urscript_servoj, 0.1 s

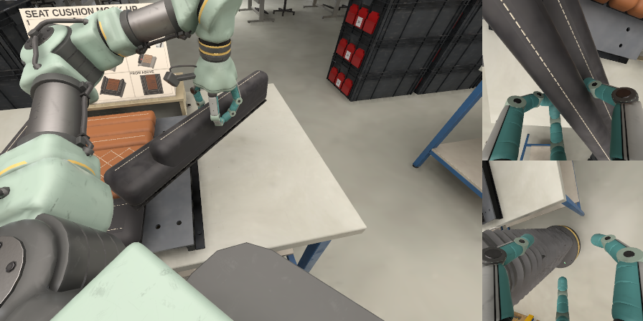R joints 92 66 -69 116 -96 106 -69, 402 -241 216, 0 47 -88, 0 -88 -47, 100, tips 0 -58 147, 50 29 147, -50 29 147. L joints 106 60 -84 112 -135 141 87, 429 346 213, 3 11 -99, 2 99 11, 41, tips 0 44 147, 7 -20 140, -7 -20 140. Torso joints 262. Base. Head 34 46. Camera 92 45 519, 58 39 -72, 56 -83 0
servoj([1.6091, 1.1491, -1.2047, 2.0202, -1.6708, 1.8463, -1.2001]) # right
rq_move(76) # right
set_thumb([0.000, -0.058, 0.147]) # right
set_index([0.050, 0.029, 0.147]) # right
set_middle([-0.050, 0.029, 0.147]) # right
servoj([1.8488, 1.0494, -1.4591, 1.9562, -2.3574, 2.4633, 1.5133]) # left
rq_move(181) # left
set_thumb([0.000, 0.044, 0.147]) # left
set_index([0.007, -0.020, 0.140]) # left
set_middle([-0.007, -0.020, 0.140]) # left
set_torso([0.262])
set_base([0.000, 0.000, 0.0000])
set_head([0.5916, 0.7997])

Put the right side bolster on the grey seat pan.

servoj([1.6075, 1.1504, -1.2047, 2.0215, -1.6709, 1.8444, -1.2000]) # right
set_middle([-0.051, 0.029, 0.147]) # right
servoj([1.8750, 1.0714, -1.4937, 1.9270, -2.3645, 2.4832, 1.6436]) # left
rq_move(209) # left
set_thumb([0.000, 0.018, 0.140]) # left
set_index([0.010, -0.006, 0.139]) # left
set_middle([-0.010, -0.006, 0.139]) # left
set_base([0.000, 0.000, -0.0001])
set_head([0.5888, 0.7997])
